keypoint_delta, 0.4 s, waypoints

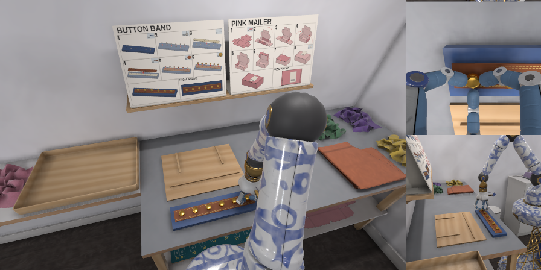R 183 734 433, 0 100 -1, -96 0 27, 20, tips 0 -18 131, 16 9 131, -16 9 131. Base. Head -15 41. Camera 768, 0 66 75, 100 0 0

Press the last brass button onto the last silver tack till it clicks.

R500458500542499488458500512t500475514i522513514m480512513 B500500500
